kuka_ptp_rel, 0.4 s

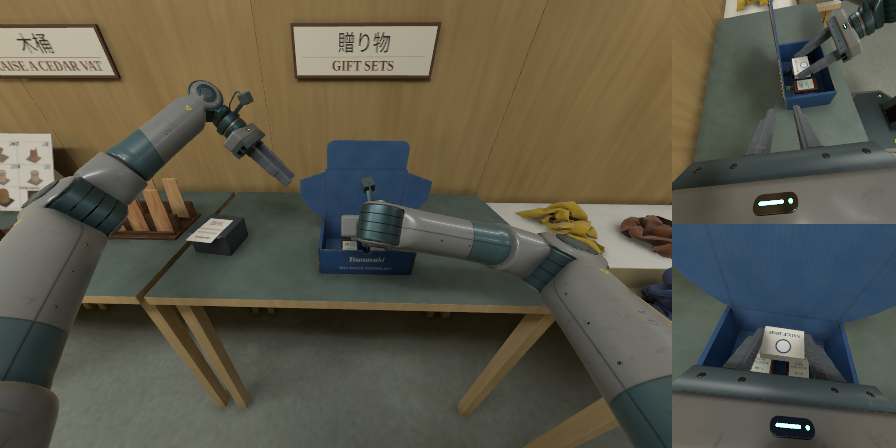R joints 81 21 -76 120 -148 101 81, 678 -19 931, 81 5 -58, 7 -100 0, 73. L joints 94 38 -64 64 -64 92 -52, 732 204 1051, 4 -68 -73, -100 -6 0, 35. Torso joints 548. Base. Head 6 33. Camera 145 10 1293, 83 8 -55, 10 -100 0

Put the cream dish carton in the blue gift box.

R: PTP_REL {A1 0.98, A2 0.87, A3 -5.43, A4 -0.35, A5 -1.07, A6 -3.45, A7 3.70}
R: GRIP(61.4)
L: PTP_REL {A1 -0.08, A2 0.03, A3 0.00, A4 0.09, A5 -0.02, A6 -0.07, A7 0.00}
SET_torso({t1 0.9})
